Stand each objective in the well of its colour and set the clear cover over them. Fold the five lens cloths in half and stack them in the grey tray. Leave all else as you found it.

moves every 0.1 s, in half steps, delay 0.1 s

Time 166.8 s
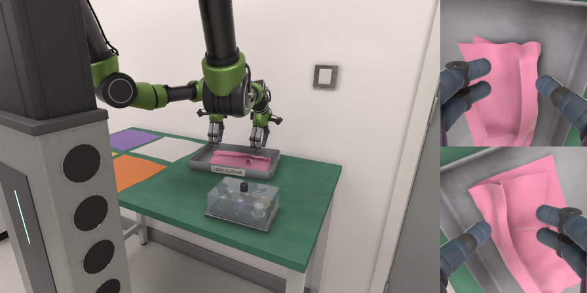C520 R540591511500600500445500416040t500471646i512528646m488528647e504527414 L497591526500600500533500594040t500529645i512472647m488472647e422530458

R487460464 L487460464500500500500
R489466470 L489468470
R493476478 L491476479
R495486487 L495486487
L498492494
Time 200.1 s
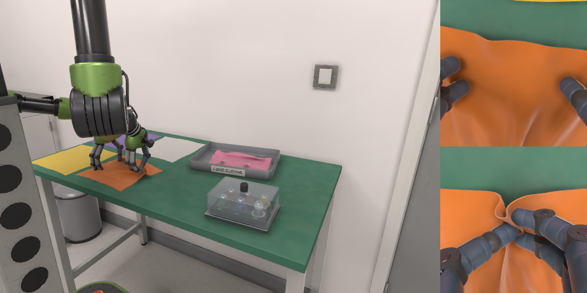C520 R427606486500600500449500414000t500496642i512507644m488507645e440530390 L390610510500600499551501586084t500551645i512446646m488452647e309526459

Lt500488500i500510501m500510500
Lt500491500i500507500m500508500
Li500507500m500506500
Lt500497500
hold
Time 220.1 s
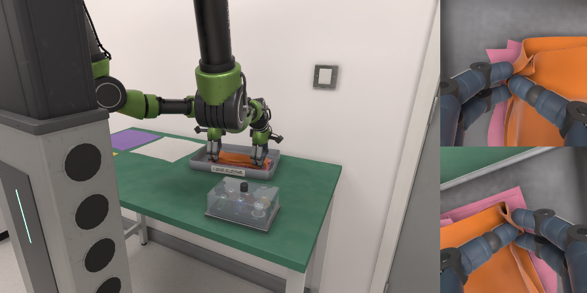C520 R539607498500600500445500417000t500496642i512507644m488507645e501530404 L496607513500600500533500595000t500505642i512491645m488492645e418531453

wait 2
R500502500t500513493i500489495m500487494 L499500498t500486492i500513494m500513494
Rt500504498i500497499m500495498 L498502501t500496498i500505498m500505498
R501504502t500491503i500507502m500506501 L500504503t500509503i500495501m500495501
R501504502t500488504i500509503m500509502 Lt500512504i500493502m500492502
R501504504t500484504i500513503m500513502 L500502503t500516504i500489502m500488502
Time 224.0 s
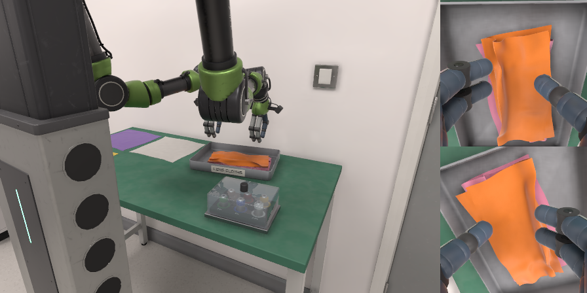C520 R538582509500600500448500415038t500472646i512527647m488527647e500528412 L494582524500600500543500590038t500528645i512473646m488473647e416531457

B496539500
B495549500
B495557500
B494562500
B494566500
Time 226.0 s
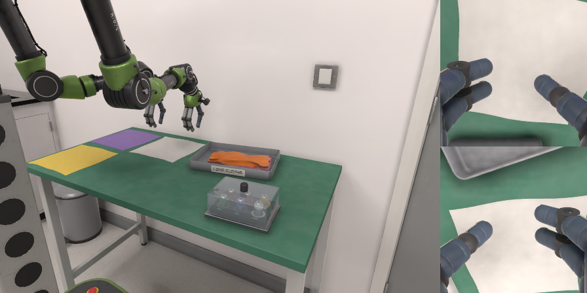C520 R472582544500600500448500415038t500472646i512527647m488527647e436528447 L429582559500600500543500590038t500528645i512473646m488473647e352531492

R482526506500498500500 L488524520
R473542508500496500500 L481540530500504500500
R467552513 L477550539498506501500
R463560514500496500500 L470558546498508501500
R464566516500496500500 L469562547497508500500
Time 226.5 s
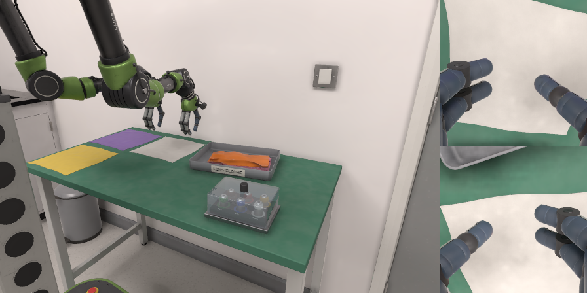C520 R468589546500600500449500414038t500472646i512527647m488527647e435528448 L426589565499600499545501589038t500528645i512473646m488473647e352530494

R469566512 L472564539499506498500
R478564507 L481564530
R487556503501498502500 L488560517502502499500
R493550501 L493554508
R497540500 L496544501
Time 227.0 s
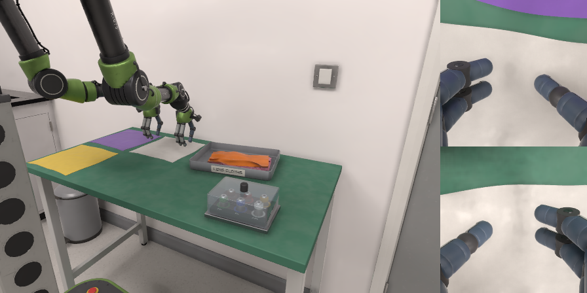C520 R463603548500600499451499413038t500472646i512527647m488527647e435527452 L421602572500600498548502587038t500528645i512473646m488473647e353530497

R499534498 L497536500
R499526498 L499526498
R500520497 L500520500
R500514497 L500514497
R500510497 L500512497
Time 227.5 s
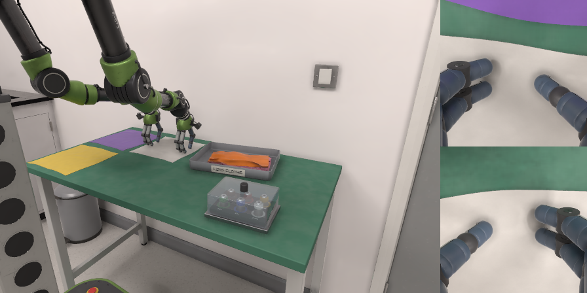C520 R462610549499600499451499413038t500472646i512527647m488527647e435526454 L421609572500600499549501587038t500528645i512473646m488473647e354529499

hold
hold
hold
hold
Rt500505499i500496499m500496499 Lt500495499i500504499m500504499
Rt500510497i500492498m500492498 Lt500490497i500508498m500508498
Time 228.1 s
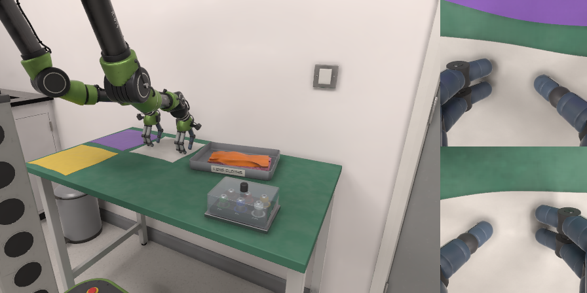C520 R462610549500600500451500413038t500472645i512528647m488527646e435526454 L421610572500600499548501587037t500527645i512473646m488473646e354529499

Rt500514496i500489498m500490498 Lt500485495i500512497m500512497
Rt500511497m500492498 Lt500487497
Ri500490499m500493499 Li500510499m500507499
Rt500491503i500500501m500505502 Lt500510504i500498502m500494502
Rt500490504 Li500496503m500492503
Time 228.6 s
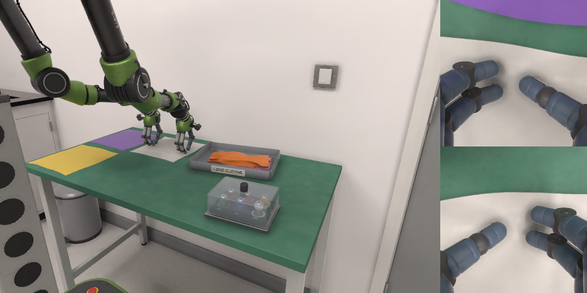C520 R462610548499600499451499413017t500485642i512523645m488517644e435526454 L421610572500600499548501588014t500513641i512479644m488485644e354529499

Rt500494503i500498501m500504502 Lt500508503i500498503m500495502
Lt500505502m500498501
Rt500501501i500496501m500499501 Lt500500501i500500501m500500501
Rt500503500i500497500m500498500 Lt500493498i500506499m500506499
Rt500511496i500491497m500492497 Lt500486495i500511497m500511497
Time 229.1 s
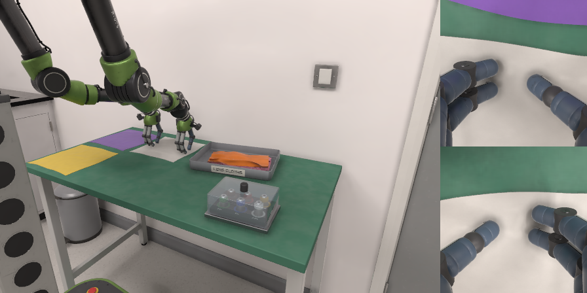C520 R462610548500600499451499413026t500479646i512524647m488520647e435526454 L421610572500600499549501587024t500520645i512478646m488479646e354529499

Rt500517493i500485496m500487496 Lm500511497
Rt500514494m500488496 Lt500490497i500512497m500510497
Rt500508497m500493498 Lt500510505i500501502m500495503
Rt500501501i500495499m500498500 Lm500492503
Rt500498503i500498501m500501502 L497504500500502500500t500507504i500497502m500495503
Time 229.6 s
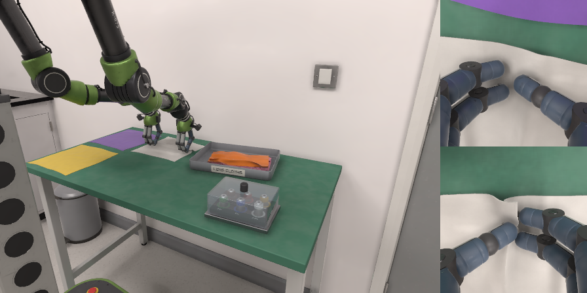C520 R463610549500600499451499413000t500495640i512512643m488507642e435526454 L421610572500600499548501588013t500514644i512482646m488486646e354529499

Rt500496503i500501501m500502502 Lt500504502i500501501m500497501
Rt500496503i500502502m500503502 Lt500504502
Lt500502502i500503501m500500501
Rt500497502m500503502 Lt500499500i500502500m500502500
R499502498t500495502i500503502m500505502 Lt500494498i500505498m500506498
Rt500494502m500506502 Lt500493497i500507498m500507498
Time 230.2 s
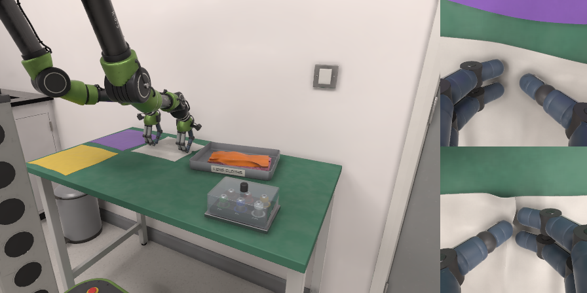C520 R463610549500600500451500413003t500490644i512512645m488508644e435526454 L421610572500600499549501587013t500514645i512483647m488485647e354529499

Rt500496502i500501502m500504502 Lm500506498
Rt500498501i500503501m500504502 Lt500492497i500510498m500507498
Rt500502500i500500501m500501501 Lm500505498
Rt500505498i500498499m500498500 Lt500497499i500508498m500503499
Rt500506498i500497499 Lt500508504i500499501m500495503
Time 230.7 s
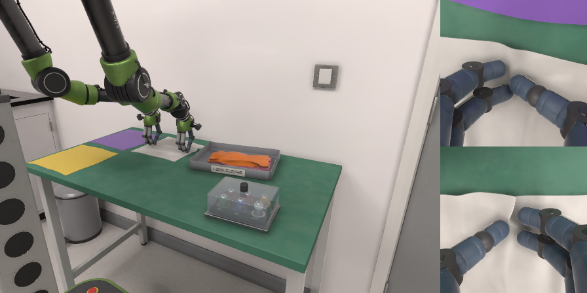C520 R463610549500600500451500413005t500488645i512512646m488509645e435526454 L421610572499600498549502587000t500504641i512486645m488494644e354529499

Rt500509496i500494498m500495498 Lt500504503i500501500m500498502
Lt500498500i500505499m500502500
Rt500504498m500497499 Lt500493497i500508498m500506498
Rt500503499i500494499m500497500 Lt500492496i500509497m500507497
Rt500507497i500492497m500494498 Lt500493496i500511497m500507497
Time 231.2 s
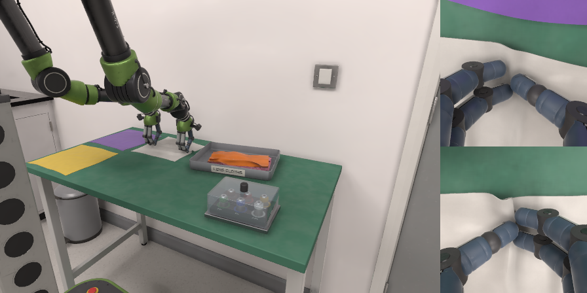C520 R462610548500600500451499413000t500495642i512509644m488506644e435526454 L421610572499600498549502587000t500504642i512486645m488494645e354529499

Rt500508496i500492497m500493497
Rt500514493i500487495m500488495 Lt500489494i500513496m500511495
Rt500515492i500487494m500487494 Lt500486492i500514494m500513493
Ri500488494 Li500514494
Rt500514492i500488494m500488494 Lm500513494
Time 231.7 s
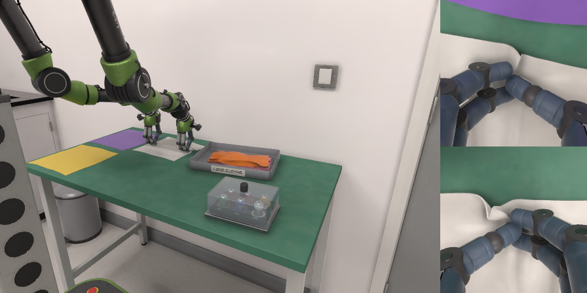C520 R463610549500600500451499413000t500498641i512505644m488503644e435526454 L421610572499600499549502587000t500501640i512491644m488497644e354529499

Lm500512494
hold
Lm500512494
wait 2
R499496498 L498498497
R499490498 L498492497
R499482498 L499484498t500487493
R497476500m500488494 L500478497i500512495
R496472498 L500474497t500487493m500513494
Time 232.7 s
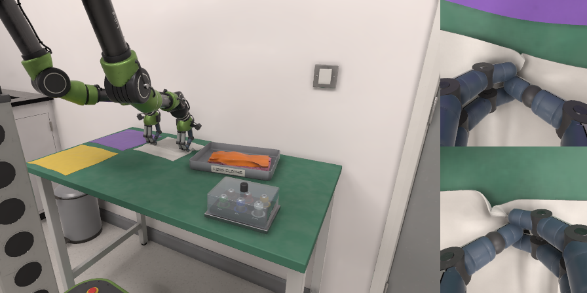C520 R462609549499600500451499413000t500500640i512504643m488503643e435526453 L421609572499600498549502587000t500500640i512495643m488497644e354529498

R498472497 L499472496
R498472497 L500472497i500511495m500514493
R499474498 L502472499t500487492
R498474501i500489495 L502474499
R498476501 L502476499
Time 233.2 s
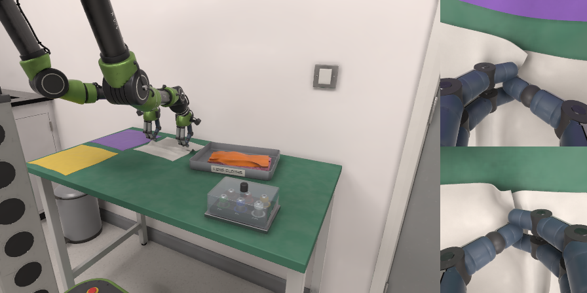C520 R462603549500600500451499413000t500500640i512504643m488503644e434527451 L421603572500600498549502587000t500499640i512495643m488497644e353530497

R497478500t500495505i500502503m500501503 L500478497
R499480498i500501503 L500480497
R499486498i500500502
Rt500505498i500495498m500494498
Rt500502499i500498499m500497499 L499496498t500491496i500507497m500510496
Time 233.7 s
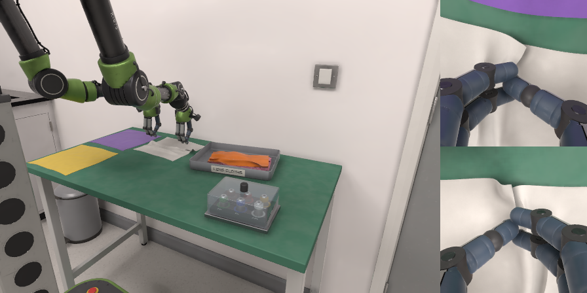C520 R462599549500600500451499413000t500496645i512505646m488504647e434527451 L422600572500600498549502587000t500499640i512495644m488497644e352530497

Rt500501500 Lt500497499i500502499m500505498
Lt500503502i500497501m500500501
Lt500506503i500495502m500497501
Rt500500499i500499500m500499500 L499500498t500507503i500495502m500497501
R500504497t500492501i500507501m500507501 L500504500t500513503i500491502m500490502
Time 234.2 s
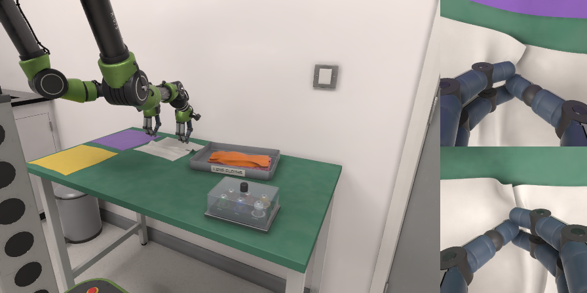C520 R462599549500600500451499413000t500496645i512505646m488504647e434527451 L421599572499600498549502587000t500503643i512491645m488495646e352530497

R499508496t500483501i500515500m500514500 L502508503t500520502i500486501m500483501
R501512494t500480501i500520500m500519500 L505510503t500521501i500484501m500480501
R501512494t500483500i500516500m500518500 L505510503t500514500i500489500m500485500
R501512494 L505510503m500492500
R501512494m500506500 L504510505
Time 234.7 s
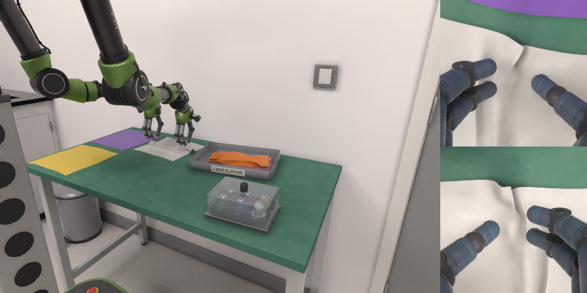C520 R462601548500600500451499413032t500474645i512524647m488523647e434527451 L422601573499600498549502587036t500528645i512474647m488474647e354529498

R501512494t500499500 L502512503t500500501m500500499
R500512497 L501512502t500499500
R500512497 L501512502
R500512497 L501512502
R500512497 L501512502
